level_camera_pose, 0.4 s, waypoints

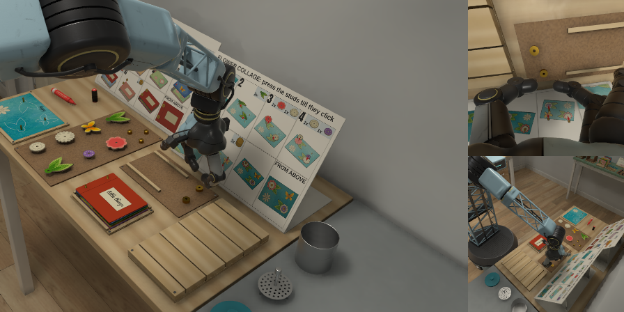R -8 790 1002, -4 100 7, -58 -7 81, 26, tips 0 -27 158, 30 123 158, 0 22 159, -30 122 159. Base. Camera 1666, 6 59 81, 100 -10 0
R498697500496600507442493581026t500500500i500500500m500500500r500500500 B500500500

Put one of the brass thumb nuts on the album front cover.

R498699500495600506437492577026t500500499i500502499m500501501r500503498
